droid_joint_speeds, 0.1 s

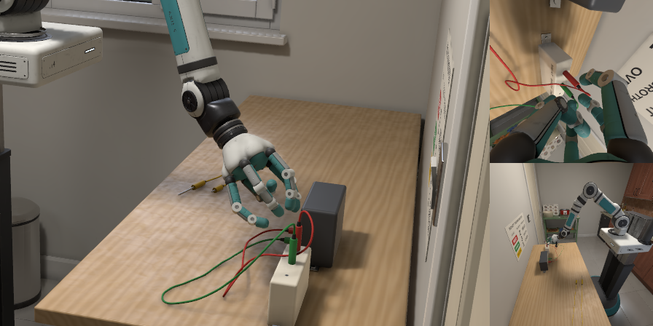R joints 16 47 111 19 -29 13, 680 -219 147, 67 -35 -65, 36 -61 71, 30, tips 0 28 100, 33 -11 147, 11 17 146, -12 17 147, -33 -11 147. Torso joints 857. Camera 904 -1525 658, -21 93 -31, 97 24 6

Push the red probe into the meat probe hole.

[0.13, 0.07, -0.03, -0.69, -0.10, -0.09, 0.81, 0.000, 0.000, 0.000, 0.000, 0.000, 0.000, 0.000, 0.000, 0.000, 0.000, 0.000, 0.000, 0.000, 0.000, 0.000, 0.000]
